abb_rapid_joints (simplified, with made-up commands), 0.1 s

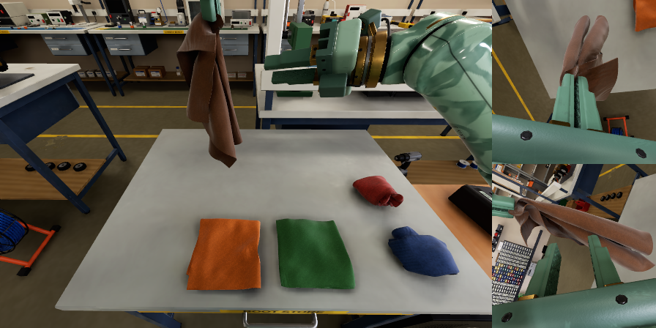R joints 82 42 -43 115 103 -55 62, 545 -52 1164, 41 89 -20, 55 -42 -73, 32. L joints 146 5 -98 51 162 -130 -26, 565 52 1245, 25 0 -97, -83 51 -22, 3. Torso joints 229. Base. Head 0 43. Camera 197 -1 1268, 73 0 -68, 0 -100 0
T_ROB_R: MoveAbsJ [82.0,42.4,-42.9,114.5,103.5,-55.5,62.2], v10, fine, tool0;
T_ROB_R: g_MoveTo 32.3;
T_ROB_L: MoveAbsJ [145.8,5.1,-97.5,51.5,162.3,-130.0,-25.8], v10, fine, tool0;
T_ROB_L: g_MoveTo 2.8;
Set_torso [229.3];
Set_base [0.0,0.0,0.0];
Set_head [0.0,43.1];

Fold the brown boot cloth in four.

T_ROB_R: MoveAbsJ [80.7,36.6,-40.8,114.1,103.3,-53.4,56.4], v300, fine, tool0;
T_ROB_L: MoveAbsJ [145.5,5.2,-97.5,51.8,162.1,-129.7,-25.8], v20, fine, tool0;
T_ROB_L: g_MoveTo 0.0;
Set_torso [230.7];
Set_base [0.0,0.1,0.0];
